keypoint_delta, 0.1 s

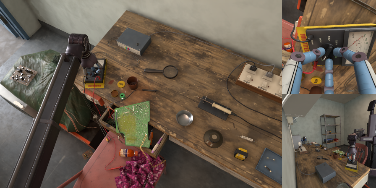R -358 1009 681, 0 100 0, 58 0 82, 21, tips 0 -18 147, 15 10 146, -16 9 147. Camera 1059, -9 88 46, 100 10 0

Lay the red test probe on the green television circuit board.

R500479500503500504497500497t500499499i501500500m500500500
